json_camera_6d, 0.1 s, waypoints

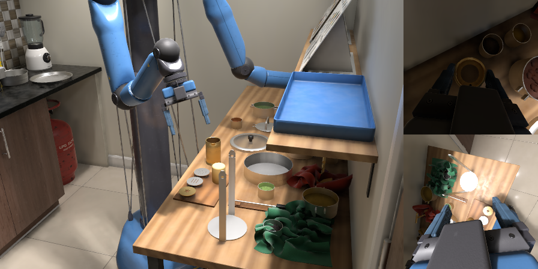R -34 -26 1126, 30 95 8, -95 30 -5, 94. L 546 -17 1685, 30 95 -12, -84 21 -50, 70. Base. Camera 740, -2 -91 -41
{"right": {"position": [-0.034, -0.026, 1.126], "rotation": [0.068, 0.061, -0.996, -0.952, 0.303, -0.046], "gripper": 0.094}, "left": {"position": [0.546, -0.017, 1.685], "rotation": [0.452, -0.251, -0.856, -0.839, 0.207, -0.503], "gripper": 0.070}, "base": [0.000, 0.000, 0.000]}

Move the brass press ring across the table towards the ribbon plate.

{"right": {"position": [-0.036, -0.027, 1.125], "rotation": [0.067, 0.063, -0.996, -0.951, 0.305, -0.045], "gripper": 0.094}, "left": {"position": [0.472, -0.025, 1.602], "rotation": [0.460, -0.241, -0.854, -0.857, 0.132, -0.499], "gripper": 0.060}, "base": [0.000, 0.001, 0.000]}
